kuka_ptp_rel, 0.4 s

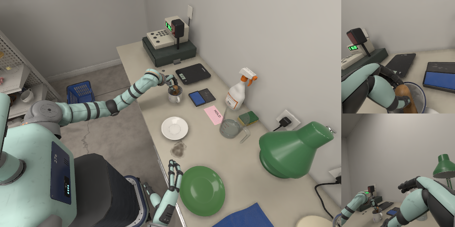R joints 26 55 13 134 106 -57 67, 400 -158 311, 3 93 -38, 89 14 43, 81, tips 13 -10 103, 18 89 104, 3 90 105. L joints 49 26 3 86 35 -101 92, 668 325 107, 39 -22 -89, -66 -75 -10, 24, tips 12 -19 104, 18 -55 106, 3 -56 105. Torso joints 253. Camera 395 -272 757, 21 54 -82, 92 -39 -2

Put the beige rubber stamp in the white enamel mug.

L: PTP_REL {A1 -2.80, A2 -0.50, A3 -1.58, A4 -0.97, A5 -2.76, A6 5.14, A7 -0.41}
L: GRIP(8.8)
